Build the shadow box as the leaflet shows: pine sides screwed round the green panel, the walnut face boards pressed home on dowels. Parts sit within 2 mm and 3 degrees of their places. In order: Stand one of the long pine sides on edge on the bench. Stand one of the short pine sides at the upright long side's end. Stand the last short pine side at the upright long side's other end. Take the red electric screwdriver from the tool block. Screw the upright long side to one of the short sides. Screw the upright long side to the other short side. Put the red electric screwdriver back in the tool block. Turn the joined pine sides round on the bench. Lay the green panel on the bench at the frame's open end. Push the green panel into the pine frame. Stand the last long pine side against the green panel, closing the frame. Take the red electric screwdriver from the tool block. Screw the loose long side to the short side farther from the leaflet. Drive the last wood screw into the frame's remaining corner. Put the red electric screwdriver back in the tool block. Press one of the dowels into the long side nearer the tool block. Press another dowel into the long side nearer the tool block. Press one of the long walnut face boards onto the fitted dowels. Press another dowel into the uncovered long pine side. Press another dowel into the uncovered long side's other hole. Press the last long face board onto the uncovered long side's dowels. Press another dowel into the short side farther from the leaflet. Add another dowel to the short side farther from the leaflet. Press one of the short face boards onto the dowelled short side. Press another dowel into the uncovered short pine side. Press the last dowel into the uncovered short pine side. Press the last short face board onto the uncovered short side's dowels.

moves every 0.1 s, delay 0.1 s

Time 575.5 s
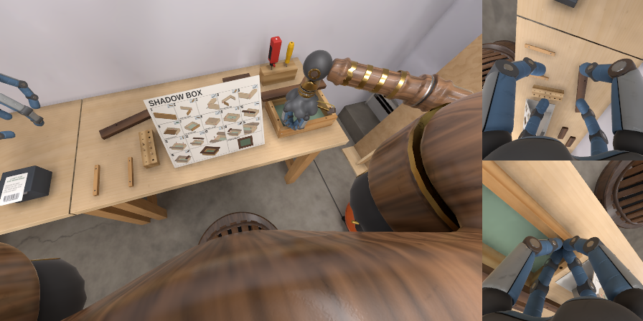C565 R557662371500600500404500473007t500485679i514501678m501511677r488502678e648585320 L335609337500600500402500521088t500554679i553500679m500446679r446500679e327545233

R500479498m499506501r494499501
R501481499
R501485499m500503501r497499501
R501492500
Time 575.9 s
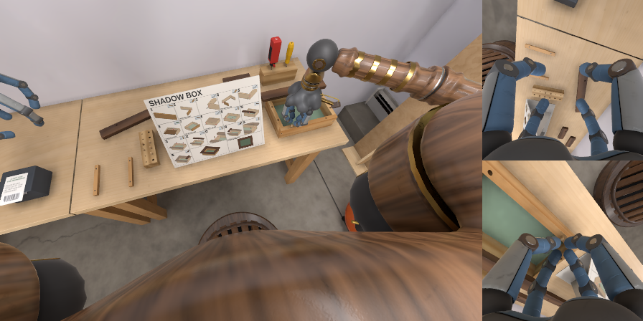C565 R557654371500600500404500473015t500482679i518500678m500517678r483501678e648582320 L335609337500600500402500521088t500554679i553500679m500446679r446500679e327545233

hold
R500500499
hold
R499499498500501500500
R489498494500503500500
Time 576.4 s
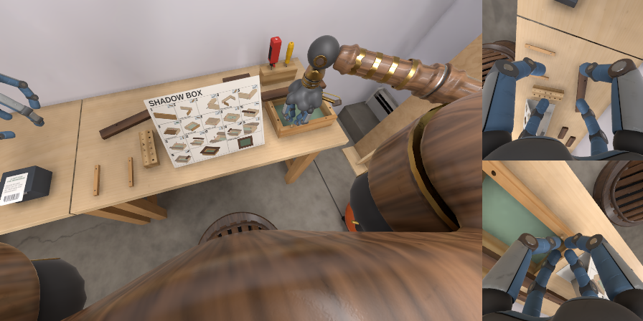C565 R557653371500600500404500473016t500482679i518500678m500518679r482500679e648581321 L335609337500600500402500521088t500554679i553500679m500446679r446500679e327545233

R476496489500506500500
R464493485500510500500
R456491482500512500500e472504534
R452491480500512500500e468504537
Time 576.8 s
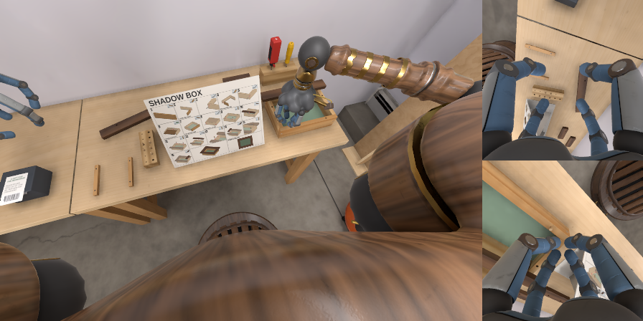C565 R547651367500600500402500482017t500482679i518500678m500518679r482500679e643583327 L335609337500600500402500521088t500554679i553500679m500446679r446500679e327545233

R453492480500511500500e466506536
R453492480500511501500e462507535
R453492481499510501500
R453493482499509500500
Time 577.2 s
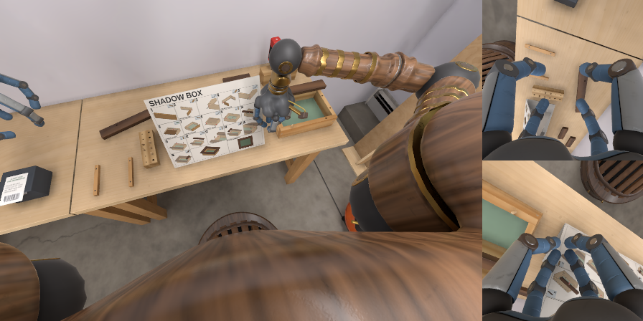C565 R523647358500600500400500502017t500482679i518500678m500518679r482500679e624586347 L336610337500600500402500521088t500554679i553500679m500446679r446500679e327545233

R453493482500508500500
R452494482500507501500
R452495483500505501500e449501527
R452495484500504501500e447495525
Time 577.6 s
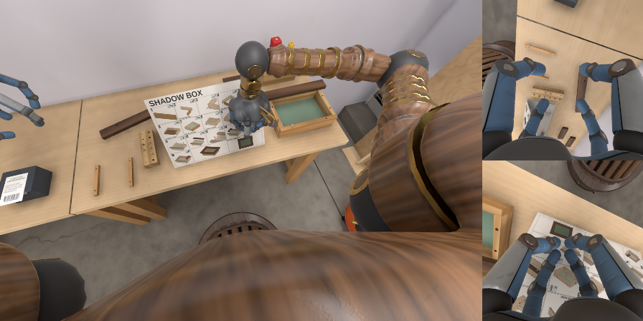C565 R502644350500600500401500514017t500482679i518500678m500518679r482500679e601587361 L336610337500600500402500521088t500554679i553500679m500446679r446500679e327545233

R453495484500503501500e447480524
R453496484500502501500e448479521
R452496485e445492515
R451497486e444501510
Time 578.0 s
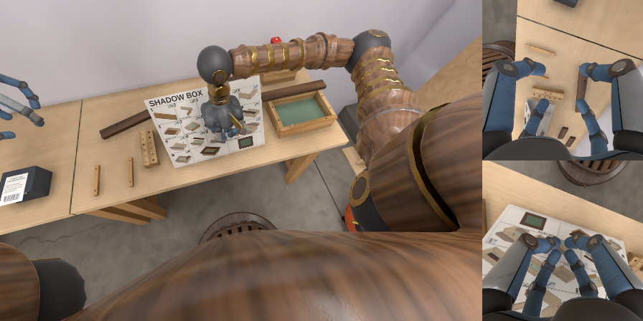C565 R483643345501600500402501518017t500482679i518500678m500518679r482500679e583581369 L336610337500600500402500521088t500554679i553500679m500446679r446500679e328545233

R452498486500499501500e446500507
R452498486e446499504
R452497486e447499501
R451497486500499501500e447498498
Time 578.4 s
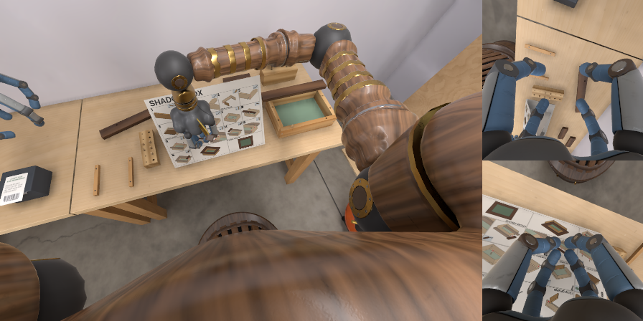C565 R460642339501600500401501517017t500482679i518500678m500518679r482500679e558580372 L336610337500600500402500521088t500554679i553500679m500446679r446500679e328544233

R451497486e450498496
R452498487e450498493
R452499488e451500490
R451501490501501502500e453499488
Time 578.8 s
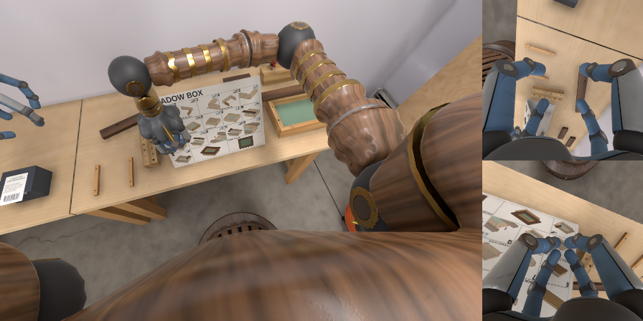C565 R436641332501600500401501516017t500482679i518500678m500518679r482500679e529578369 L336610337500600500402500521088t500554679i553500679m500446679r446500679e328544233

R451503493501503502500e455499486
R452508501500506501500e459501485
R456514509500510501500
R467522519501514501500
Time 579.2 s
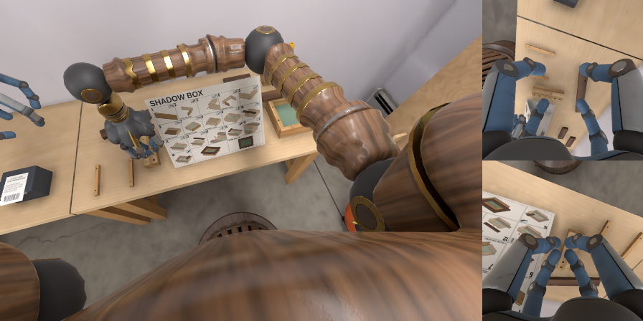C565 R416643331501600499402501521017t500482679i518500678m500518679r482500679e514578365 L336610337500600500402500521088t500554679i553500679m500446679r446500679e328544233

R479528525501515502500
R489534522501512502500
R495537515501508502500
R498533508501505501500
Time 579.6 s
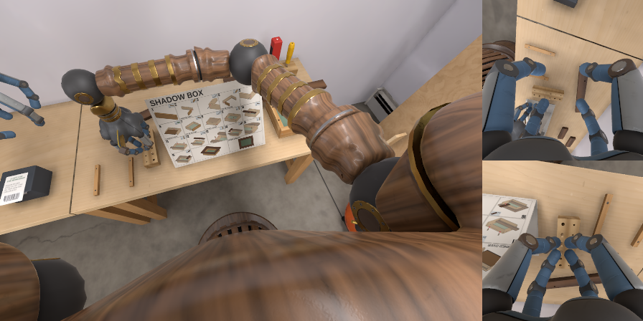C565 R404657340501600499409501541017t500482679i518500678m500518679r482500679e506586359 L337610337500600500402500521088t500554679i553500679m500446679r446500679e328544233

R501525503
R502513500
R502504500
hold
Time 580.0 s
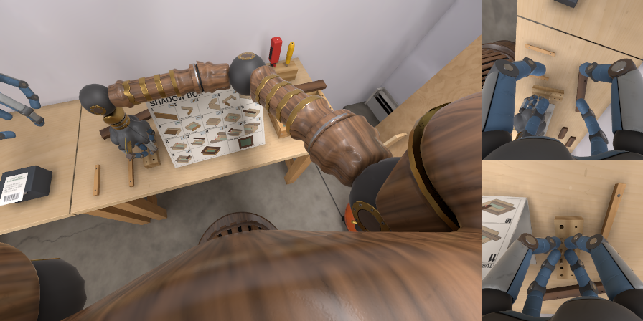C565 R404666341501600500410501544017t500482679i518500678m500518679r482500679e507590358 L336610337500600500402500521088t500554679i553500679m500446679r446500679e328544233

hold
hold
hold
R502502499
R502504499
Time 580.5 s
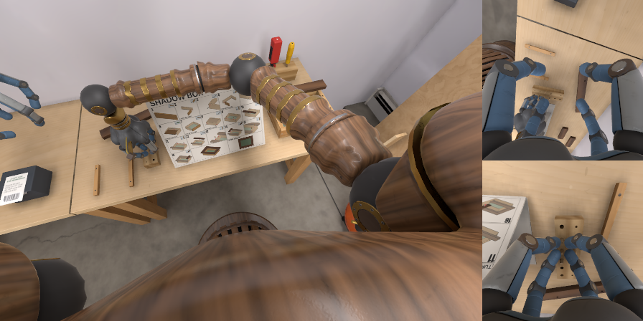C565 R404666341500600500410500544017t500482679i518500678m500518679r482500679e507590358 L336610337500600500402500521088t500554679i553500679m500446679r446500679e328544233

R502506500
R502507500
R502507499
R502507499
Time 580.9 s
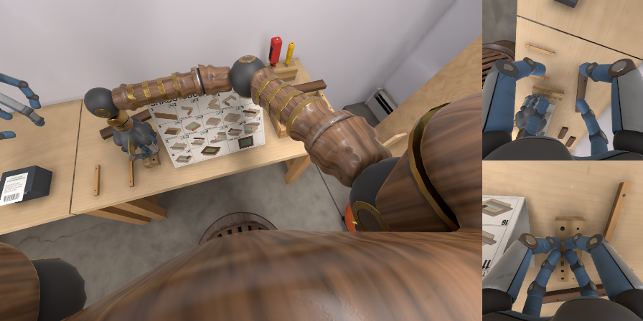C565 R404670341500600500410500544017t500482679i518500678m500518679r482500679e507592358 L336610337500600500402500521088t500554679i553500679m500446679r446500679e328544233

R501506499
R501505499
R501503499
R501502499
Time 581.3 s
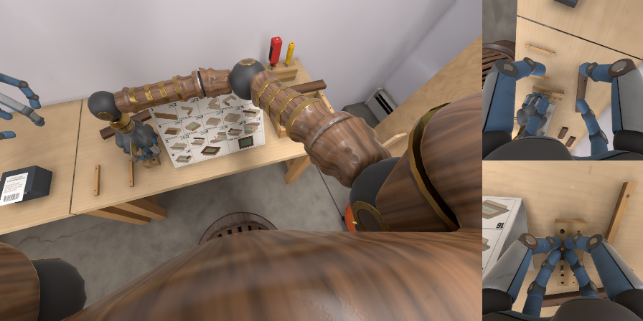C565 R404673341500600500410500544017t500482679i518500678m500518679r482500679e507594357 L336610337500600500402500521088t500554679i553500679m500446679r446500679e328544233

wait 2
Rt500504500i496500500m500496500r505500500
hold
Rt500505500i496500500m500495500r505500500
Rt500505500i495500500m500495500r505500500
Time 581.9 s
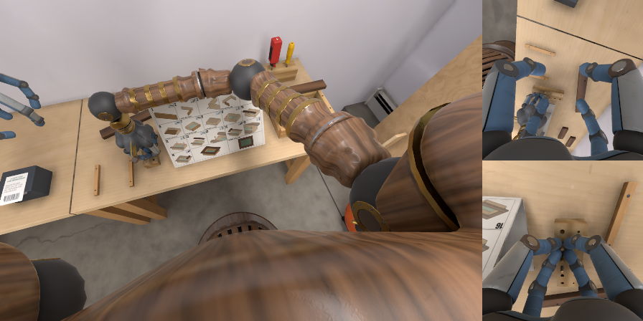C565 R404673342500600500410500544010t500485679i515500679m500515679r486500679e507594357 L336610337500600500402500521088t500554679i553500679m500446679r446500679e328544233

R502500499t500504500i495500500m500495500r499500500
Ri495500500m499500500
Rt500502499i497500498m500497498r504500498
Rt500505497i494500496m501492495r509500496
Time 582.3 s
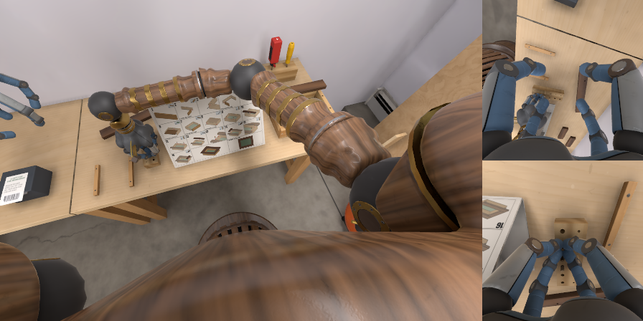C565 R404672342500600500410500544005t500488680i512500680m500513680r486500679e507594357 L336610337500600500402500521088t500554679i553500679m500446679r446500679e328544233

Rt500508495i490499494m501487493r513500494
Rt500508495i489499493m501487493r512500494
hold
hold
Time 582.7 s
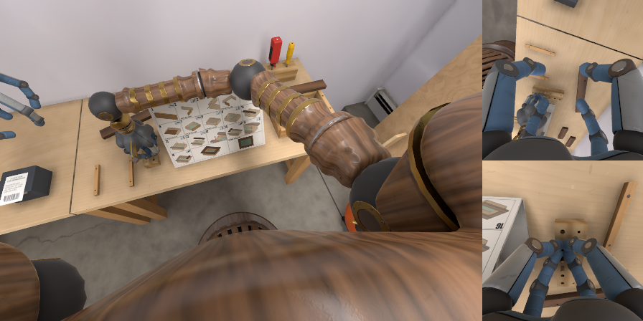C565 R404673341500600500410500544002t500489678i511500678m500511678r489500678e507594357 L336610337500600500402500521088t500554679i553500679m500446679r446500679e328544233

Ri490500494
hold
hold
R501498499
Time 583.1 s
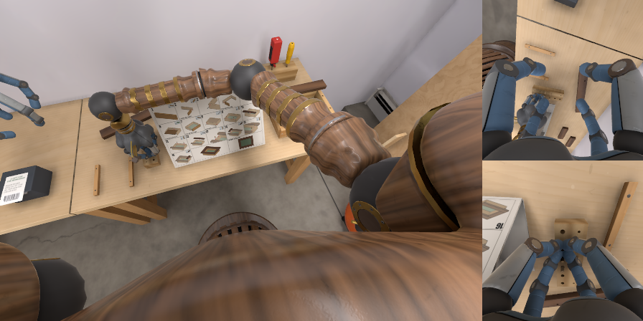C565 R404673341500600500410500544002t500489678i511500678m500511678r489500678e507594357 L336610337500600500402500521088t500554679i553500679m500446679r446500679e328544233

R501496499
R501493499t500505497i493500496m501492495r507500496
R501491500
R501488500m501492496
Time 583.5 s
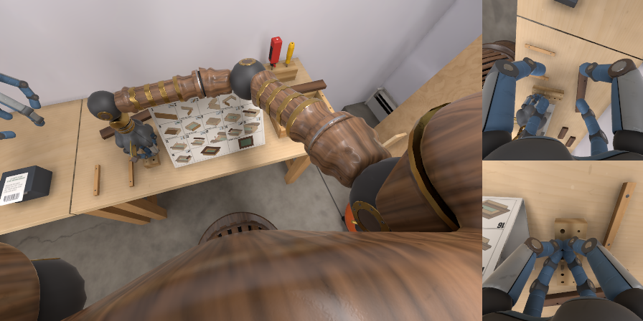C565 R404671341500600500410500544003t500489679i511500678m501511678r489500678e507593358 L336610337500600500402500521088t500554679i553500679m500446679r446500679e328544233

R501484499
R502477497
R504471494e500485504
R507466486
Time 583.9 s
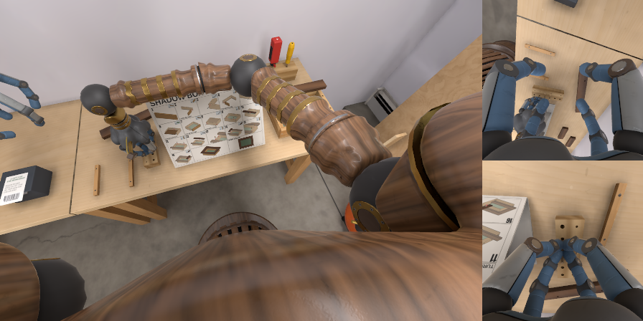C565 R404664341500600500410500544003t500489678i511500678m501511679r489500678e507591359 L336610337500600500402500521088t500554679i553500679m500446679r446500679e328544233

R511464479
R521466477499502500500t500507497i492501496m500491495r509500496
R533470481499504500500t500507496i491501495m500489494r510500495e520492511
R543478491500506500500t500508495i489501494m501488493r511500493e530494514
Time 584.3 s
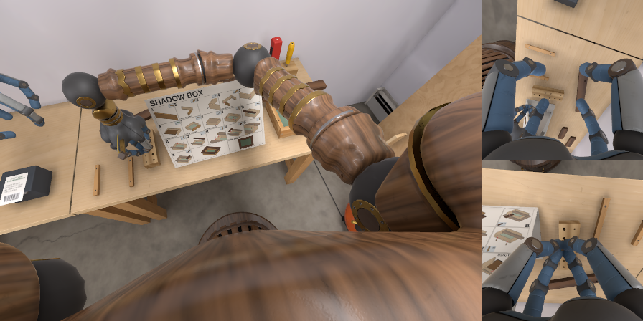C565 R411648332499600500411499546003t500489679i511500678m501511679r489500679e513584363 L337610337500600500402500521088t500554679i553500679m500446679r446500679e328544233

R549485501500508499500i489500494e537500514
R551490508499509499500r511500494e542504513
R551494512499509499500e545506511
R551496513499509499500e547505509
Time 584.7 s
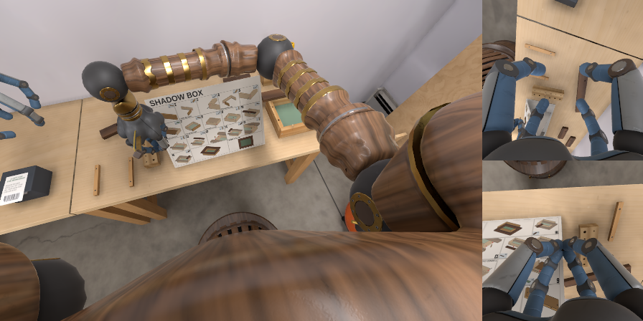C565 R429642333499600501416499555002t500489678i511500678m501511679r489500678e527584368 L336610337500600500402500521088t500554679i553500679m500446679r446500679e328544233

R551497514499509499500e548500508
R551497515499509499500e551484509
R552497515500509499500e551483506
R552497515500509499500e551493501
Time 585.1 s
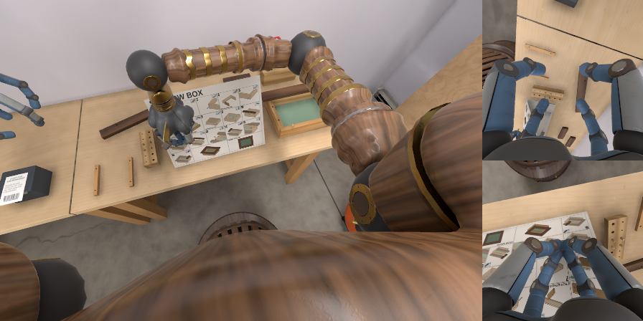C565 R451640339499600500424499565002t500489678i511500678m501511679r489500678e549582372 L336610337500600500402500521088t500554679i553500679m500446679r446500679e328545233

R551498515499509499500e551500497
R551497515499510499500e552501494
R551497515500510499500e551502491
R551497515500509499500e551502488
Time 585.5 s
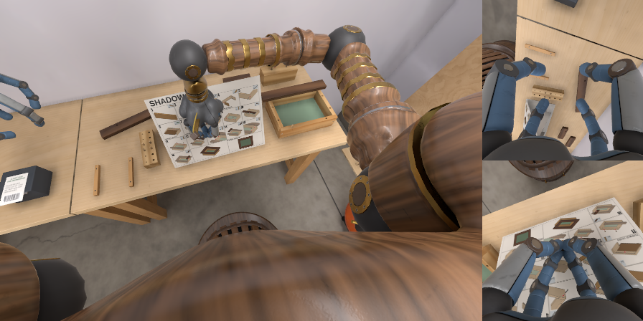C565 R475639346499600500436499577002t500489678i511500678m501511679r489500678e580581369 L336610337500600500402500521088t500554679i553500679m500446679r446500679e328545233

R550497515500509499500e552499486
R550497515500509499500e551498483
R550497514499509499500e552500479
R550497514499509500500e550501475
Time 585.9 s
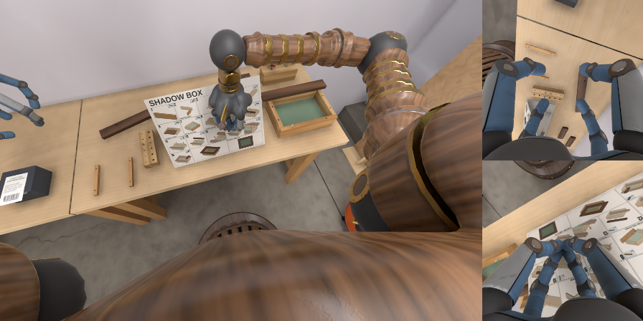C565 R497638353499600500447499585002t500489678i511500678m501511679r489500678e604581361 L336609337500600500402500521088t500554679i553500679m500446679r446500679e328544233

R550498514500509499500e549499474
R551498514500509499500t501507496e545498472
R550498515500508499500e543498470
R550498515500507499500e541497468
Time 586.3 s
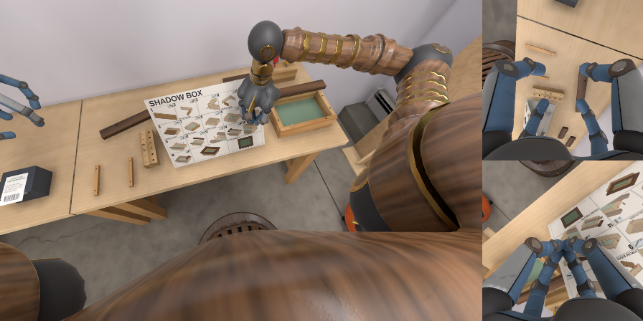C565 R519637359499600500459500591002t500489678i511500678m501511679r489500678e625581347 L336610337500600500402500521088t500554679i553500679m500446679r446500679e327545233

R551499515500507499500
R551501514501506499500
R550501514501505500500t501507496i489501494
R550502514500504500500t501507496e528499465
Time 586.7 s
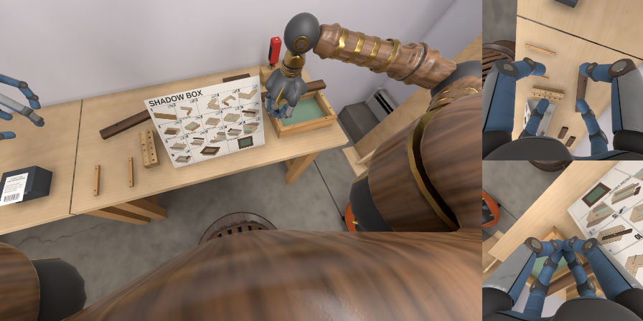C565 R541637366499600500468500595002t500489678i511500678m501511679r489500678e641581330 L336610337500600500402500521088t500554679i553500679m500446679r446500679e327545233

R550503514500504499500t501507496e525496467
R549504514t501507496e521497469
R549504514500501499500t501507496e520498469
R550505514t501507496e518498470
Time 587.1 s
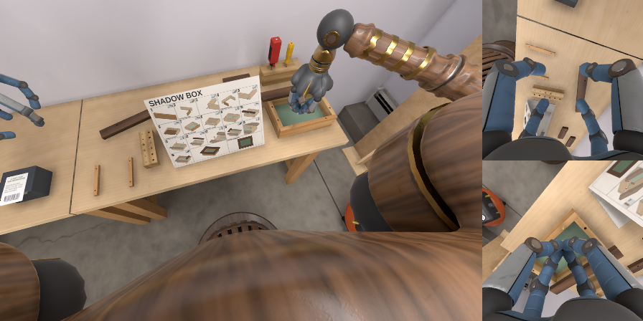C565 R560639372499600500472500596002t500489678i511500678m501511679r489500678e650581319 L335610337500600500402500521088t500554679i553500679m500446679r446500679e327545233

R550505513t501507496e514499473
R549506513t501507496m500488493e512500475
R548507513t502507496e511500476
R543513512501501500500t502507496e507503481
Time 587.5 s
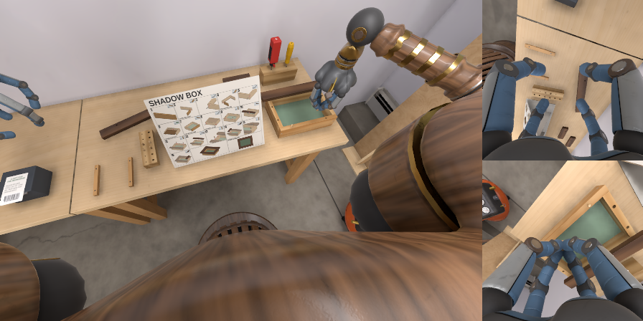C565 R585642379499600499472501596002t500489678i511500678m501511679r489500679e657580303 L335609337500600500402500521088t500554679i553500679m500446679r446500679e327545233

R536519510t502507496
R522522505t502507496
R507521501t502507496
R501513500t502507496
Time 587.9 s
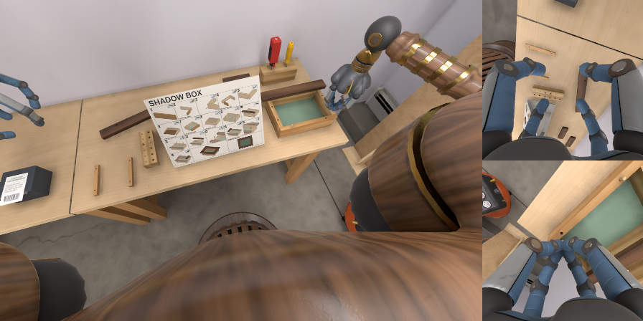C565 R598650382499600500473500596002t500489678i511500678m501511679r489500679e658585297 L335609337500600500402500521088t500554679i553500679m500446679r446500679e327545233

Rt502507496
Rt502507496i489501493
Rt502507496
Rt502507496
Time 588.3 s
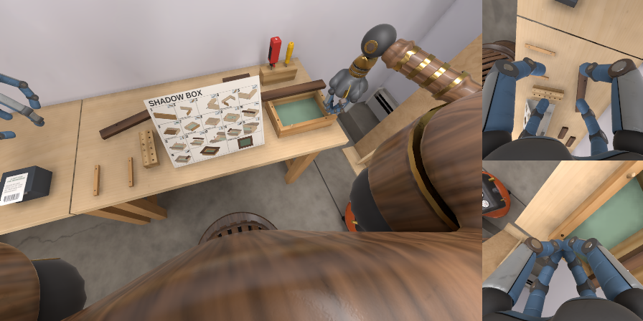C565 R598652383499600500473500596002t500489678i511500678m501511679r489500679e658585297 L335609337500600500402500521088t500554679i553500679m500446679r446500679e327545233

Rt502507496
R500502499t501506497i491500495m501490494r510500494
R500508500t501505497i493500496m501492495r508500495
R501512500t501505497
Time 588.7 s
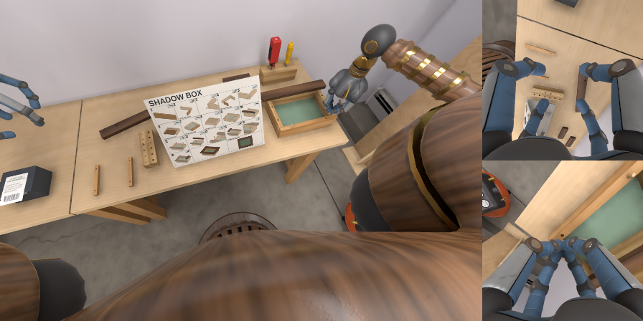C565 R598653383499600500473500596003t500489678i511500678m501511678r489500678e658586297 L335609337500600500402500521088t500554679i553500679m500446679r446500679e327545233

R500512499t501505497
R500511499t501505498i492501496
R500508499t501505498m500492496
R500505499t501505497
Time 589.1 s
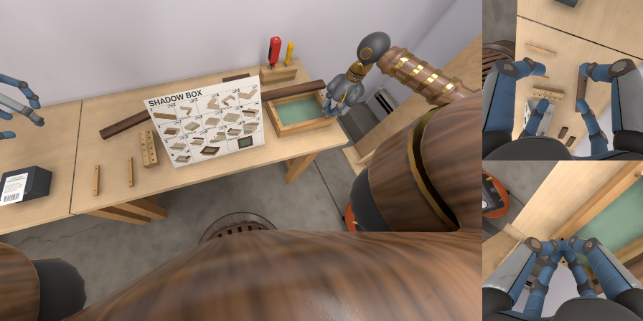C565 R598658383499600500473500596003t500488679i512500678m501511678r489500678e658589297 L335609337500600500402500521088t500554679i553500679m500446679r446500679e327545233

R500503499t501505497
R501503499e499498503
R501503499
R500503499
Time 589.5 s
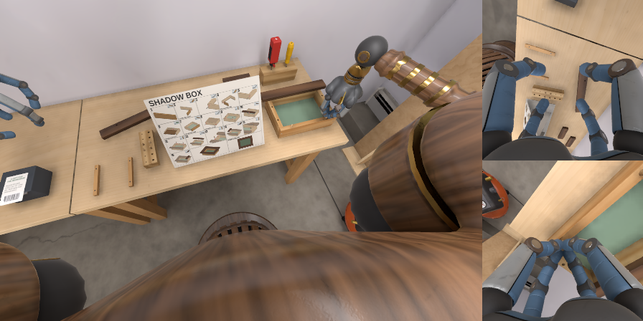C565 R598661383499600500473500596003t500489678i512500678m501511679r489500678e658589297 L335610337500600500402500521088t500554679i553500679m500446679r446500679e327545233

R500502499
R500502499
R500502499t501506497i491501495m501491495r509499495
Rt501506497i492500495
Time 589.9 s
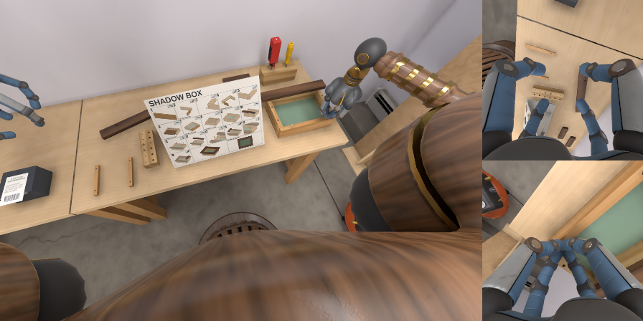C565 R598662383499600500473500596003t500489678i511500678m501511679r489500678e657590297 L335610337500600500402500521088t500554679i553500679m500446679r446500679e327545233

Rt501507497i491500495m501490495r510499495
Rt501507496i490501494m501489494r511500494
Rt501508495i489501494m501488493r512500493
Rt501508495
R500499499t501508496
Rt502507496m501489494
Rt502508496
Rt502508496
R500500499t501505497i493500496m500493496r507500496
Rt500501499i499500499m500499499r501500499
R500501499t500499500i501500500m500501500r499500500
Rt500498500i502500500m500501500r499500500
